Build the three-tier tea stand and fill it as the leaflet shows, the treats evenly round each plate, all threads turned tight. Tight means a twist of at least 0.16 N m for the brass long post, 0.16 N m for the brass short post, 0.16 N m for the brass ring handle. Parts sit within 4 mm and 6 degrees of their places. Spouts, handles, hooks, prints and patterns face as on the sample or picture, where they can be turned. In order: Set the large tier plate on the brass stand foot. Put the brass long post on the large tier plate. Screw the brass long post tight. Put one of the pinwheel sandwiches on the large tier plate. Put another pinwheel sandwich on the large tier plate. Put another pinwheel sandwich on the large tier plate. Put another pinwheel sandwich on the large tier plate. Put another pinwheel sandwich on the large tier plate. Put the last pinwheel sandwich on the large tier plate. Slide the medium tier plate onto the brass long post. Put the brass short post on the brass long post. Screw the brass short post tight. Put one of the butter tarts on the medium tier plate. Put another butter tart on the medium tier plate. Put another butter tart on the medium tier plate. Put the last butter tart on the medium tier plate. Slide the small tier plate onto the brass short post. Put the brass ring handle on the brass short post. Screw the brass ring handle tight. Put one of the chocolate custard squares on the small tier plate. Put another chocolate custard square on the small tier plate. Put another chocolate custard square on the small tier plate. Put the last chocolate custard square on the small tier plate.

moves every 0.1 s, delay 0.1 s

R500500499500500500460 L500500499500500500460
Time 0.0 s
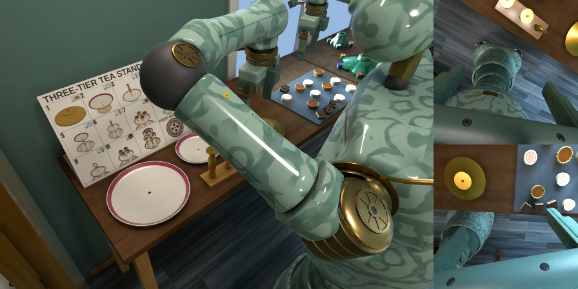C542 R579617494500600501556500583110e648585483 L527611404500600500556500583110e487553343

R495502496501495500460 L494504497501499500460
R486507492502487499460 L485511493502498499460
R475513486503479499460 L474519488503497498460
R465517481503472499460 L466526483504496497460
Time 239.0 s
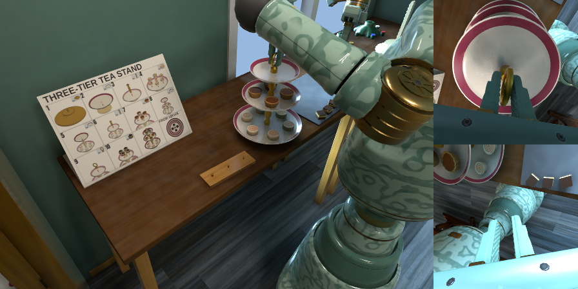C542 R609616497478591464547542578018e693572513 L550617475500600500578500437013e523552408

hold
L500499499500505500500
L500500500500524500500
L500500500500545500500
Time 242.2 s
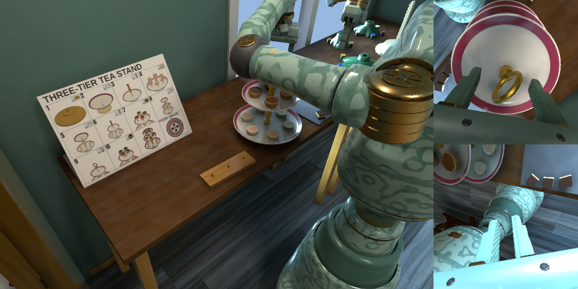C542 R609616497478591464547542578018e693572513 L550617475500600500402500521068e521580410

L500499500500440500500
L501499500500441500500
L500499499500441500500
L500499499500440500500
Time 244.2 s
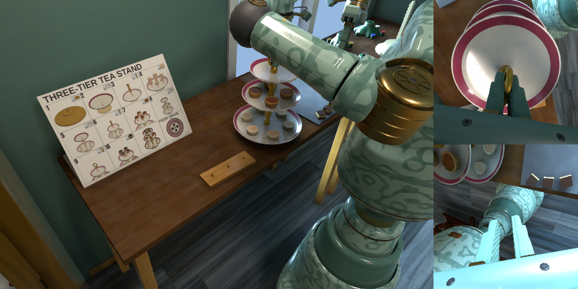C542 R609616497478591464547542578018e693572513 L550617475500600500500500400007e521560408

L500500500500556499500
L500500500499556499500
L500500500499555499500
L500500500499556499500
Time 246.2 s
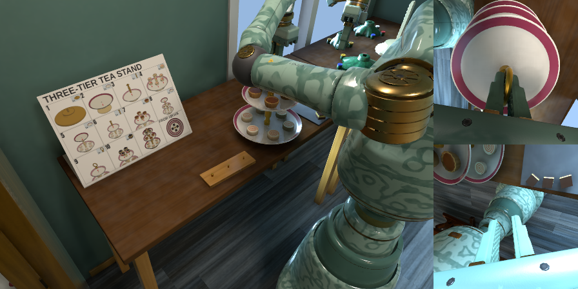C542 R609616497478591464547542578018e693572513 L550617475500600500442500581007e523585411

L500500500500503500500
hold
hold
R500513499503495499522 L500500500500501500534
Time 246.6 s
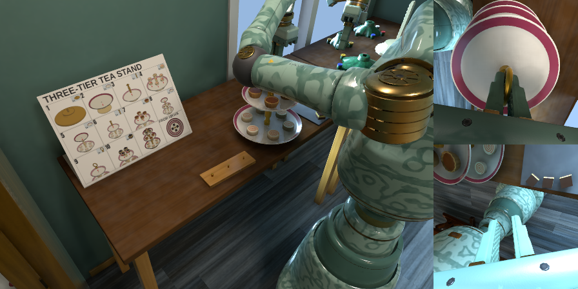C542 R609616497478591464547542578018e693572513 L550617475500600500444500583007e523586411

R499529498506490497500 L500498500
R498543498508486496500 L500487500
R498551497511482496500 L500474500
R498555497512480496500 L500466499
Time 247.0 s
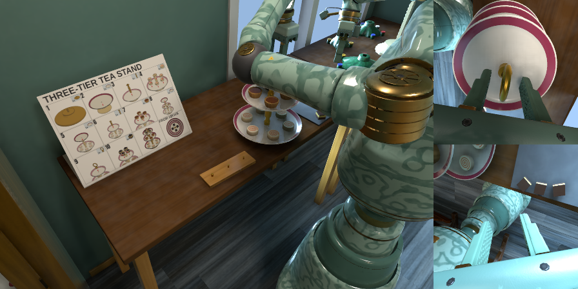C542 R608630497488595470535533588040e689573515 L550613475500600500445500583041e523584411

R497556497513480497500 L498465495
R496556498513480498500 L490475481
R496555498513480499500e471519506 L481488466
R495552498512482500500e474520504 L475494456
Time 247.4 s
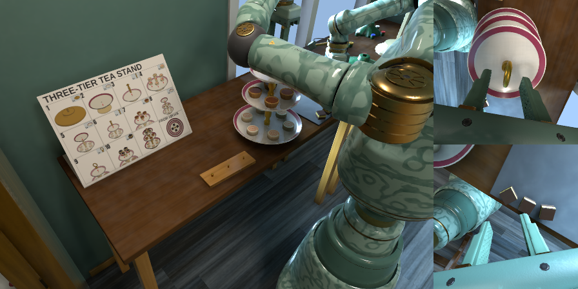C542 R607655496500599486508514599040e676580520 L547601470500600501445499583041e520572409

R495547498511484501500e477522501 L473495452
R498538499508489501500e485519499 L474495451e471491452
R500527500504494501500e492513499 L474494450e475490450
R500514500502498501500 L474494450e480494451
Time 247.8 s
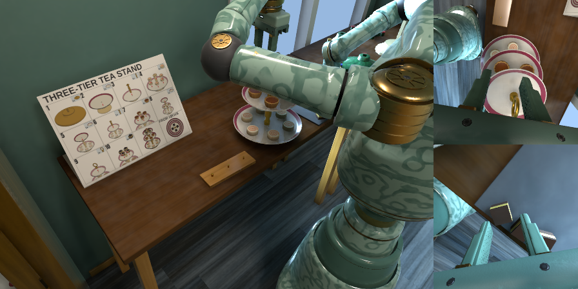C542 R605674495501600499487501599040e666589520 L535599450500600501445499583041e506570391

L473495450
R500500500 L473495451
L475495453
L480496462
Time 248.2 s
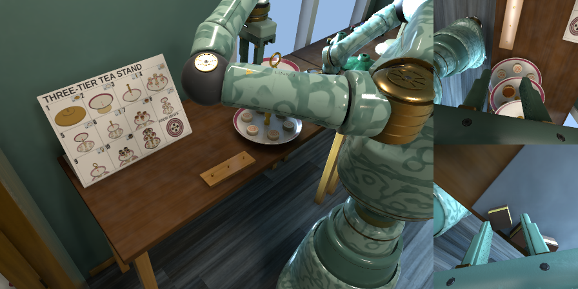C542 R605676495500600500487500599040e665590520 L523597429500600501445499583041e498569369

L486498473
L493499486
L497499496499500500500
hold
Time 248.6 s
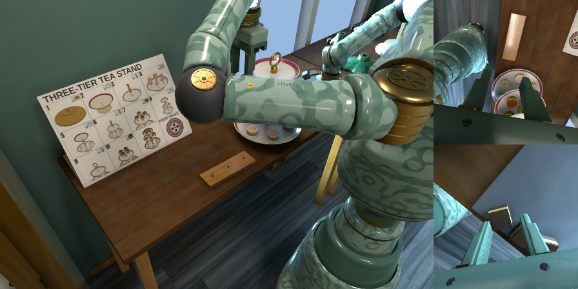C542 R605676495500600500487500599040e666590520 L518596420500600501445499583041e497568355

hold
R501502496500498500500 L501500499
R501505493500496500500
R501509494
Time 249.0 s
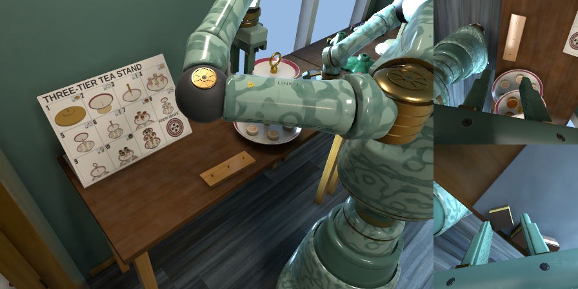C542 R605677494500600500485500599040e665591520 L518596420500600500445500583041e497568355

R501512498
R501512499
R501510500500500500497
R500506500500500500496
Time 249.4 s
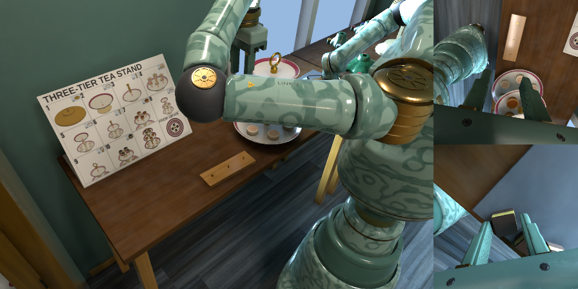C542 R605682493500600500483500599039e664593520 L518596420500600500445500583041e497568355

R500503500
R500501500500500500497
hold
R500499500500500500497
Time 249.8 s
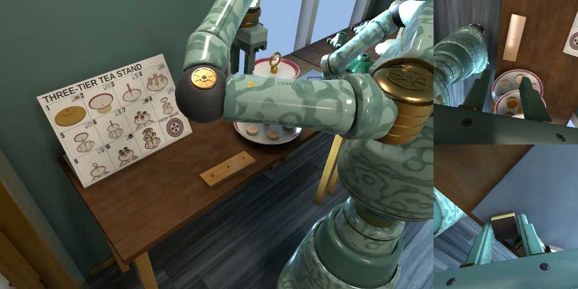C542 R605683494501600500483500599033e664594520 L518596420500600500445500583041e497568355

hold
R501500500500500500497
R501500500
hold
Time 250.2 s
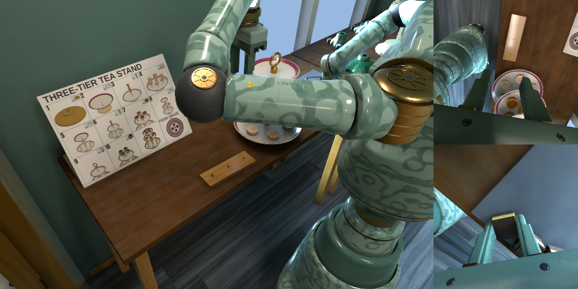C542 R605683494500600500483500599029e664594520 L518596420500600500445500583041e497568355

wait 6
R501500499
hold
hold
hold
R499488500
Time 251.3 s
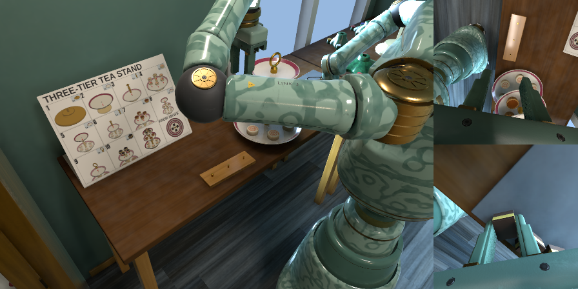C542 R605683493501600500483500599028e664594520 L518596420500600500445500583041e497568355

R498475499500499500500
R494465498500497500500
R490459497500495500500
R487453497500493500500
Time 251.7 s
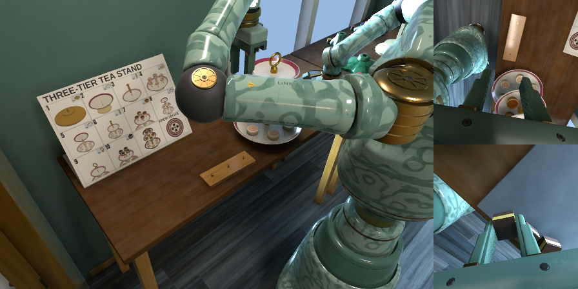C542 R604674493500600500481500598028e665590520 L518596420500600500445500583041e497568355

R485450496500492500500
R484449495500492500500
R484449495500492500500
R484448495500492500500
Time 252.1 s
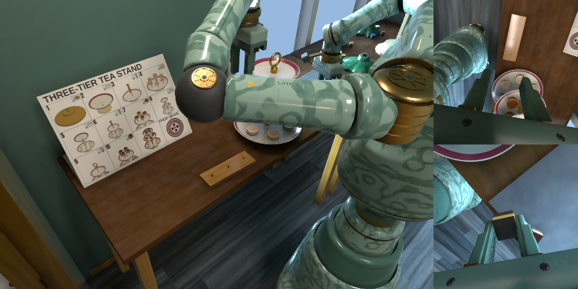C542 R598653492500600500470500596028e662581522 L518596420500600500445500583041e497568355

R483448496500492499500
R483449495500492499500
R480451495499492500500
R473457493499491500500
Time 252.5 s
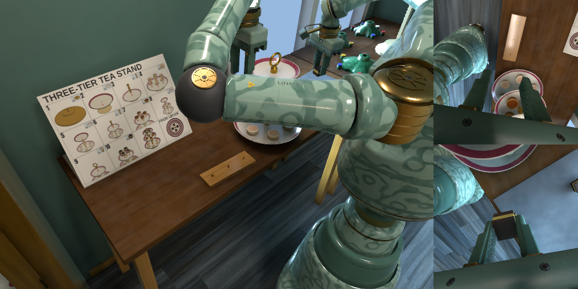C542 R591630490500600501459500591028e655569523 L518596420500600500445500583041e497568355

R464465490500490500500
R455478487500491500500
R451491486500492500500
R453500487500492500500
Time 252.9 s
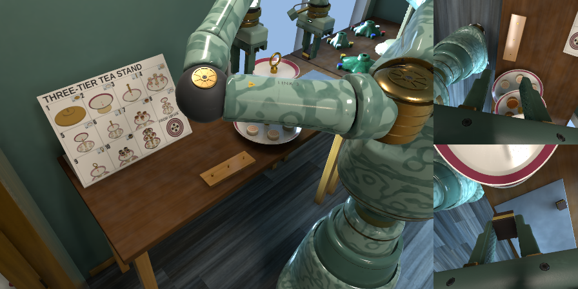C542 R576615486500600500447500585028e640560520 L518596420500600500445500583041e497568355

R458505489500493501500
R473512493500496501500
R489518496
R498514499
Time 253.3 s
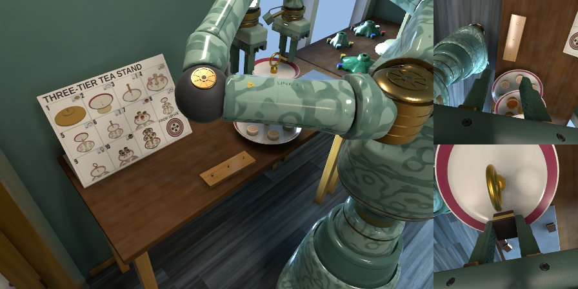C542 R559617481501600500439501579028e623562515 L518596420500600500445500583041e497568355

hold
hold
hold
R498502497
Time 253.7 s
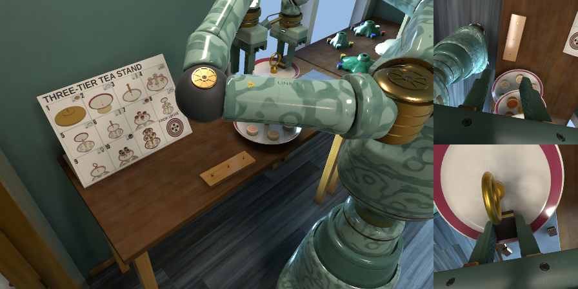C542 R558621481501600500439500579028e622564515 L518596420500600500445500583041e497568355

R496503495
R497503496
R499502499
R500501500
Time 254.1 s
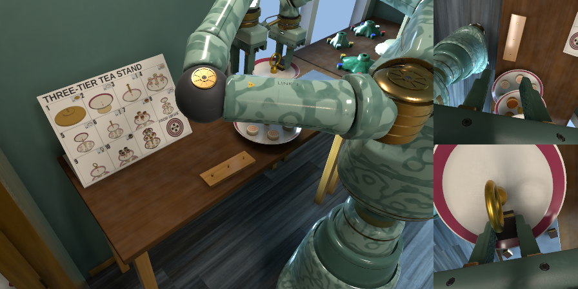C542 R557622480500600500439500579028e620565515 L518596420500600500445500583041e497568355

R500501500500500500512
hold
hold
hold
